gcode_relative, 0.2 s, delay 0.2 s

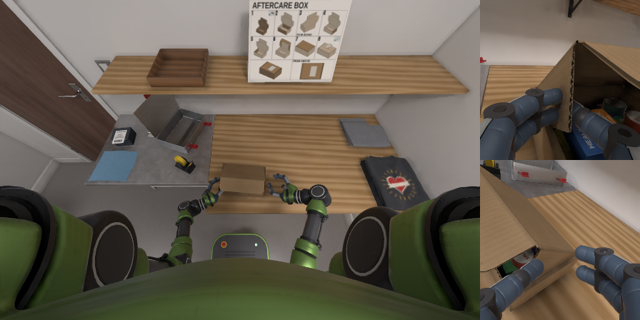R 416 -173 192, 74 51 -44, 67 -63 39, 32, tips 0 -25 146, 12 24 147, -12 24 147. L 452 113 115, 90 -44 -2, -44 -90 3, 0, tips 0 9 145, 12 -5 144, -12 -7 145. Base. Head 0 60. Camera 97 0 966, 50 0 -87, 0 -100 0

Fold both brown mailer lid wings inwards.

T1 G91 G1 X5.6 Y5.7 Z7.8 A-6.8 B1.5 C2.1 S37.8
T1 M100 (thumb) 0.0 -1.9 0.1
T1 M100 (index) 0.0 1.6 0.1
T2 M100 (thumb) 0.0 -1.0 -1.2
